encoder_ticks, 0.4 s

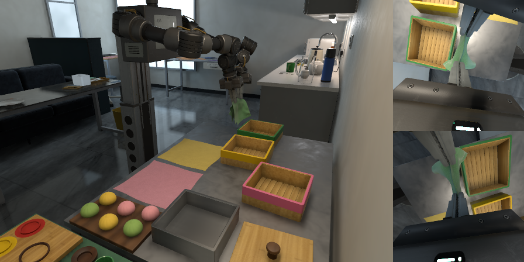R joints 78 10 -88 85 -79 -18 75, 549 -32 205, 16 14 -98, 99 -7 15, 3. L joints 63 17 -62 86 -83 -23 52, 554 49 206, 12 -36 -93, -99 6 -15, 2. Torso joints 867. Base. Camera 951 -1242 548, -42 82 -38, 89 45 -1
2932,2162,1051,3020,1154,1838,2906,3,2759,2244,1341,3032,1102,1782,2636,2,867,0,0,2048

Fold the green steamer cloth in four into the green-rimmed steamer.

2951,2163,1067,3034,1126,1854,2926,4,2797,2249,1320,3052,1094,1813,2675,4,846,0,0,2048
